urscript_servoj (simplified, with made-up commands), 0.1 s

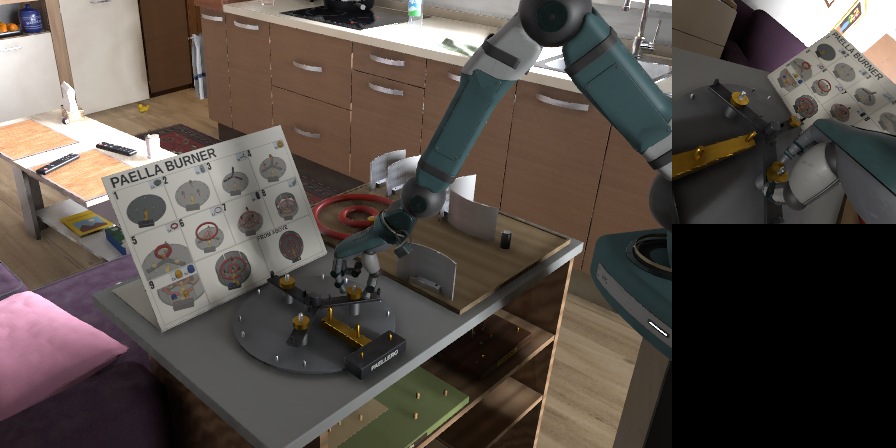R joints 34 37 121 -15 0, 495 -272 63, 0 0 -100, 83 -56 0, 17, tips 17 24 124, 15 69 125, 7 44 69. Torso joints 653. Base. Camera 778 742 751, -21 -86 -46, -97 23 1
servoj([0.5890, 0.6406, 2.1196, -0.2634, -0.0002])
rq_move(209)
set_thumb([0.017, 0.024, 0.124])
set_index([0.015, 0.069, 0.125])
set_middle([0.007, 0.044, 0.069])
set_torso([0.653])
set_base([0.000, 0.000, 0.0000])

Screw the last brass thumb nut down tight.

servoj([0.5895, 0.6402, 2.1191, -0.2619, 0.0000])
rq_move(207)
set_thumb([0.005, 0.024, 0.124])
set_index([0.025, 0.068, 0.125])
set_base([0.000, 0.000, -0.0001])
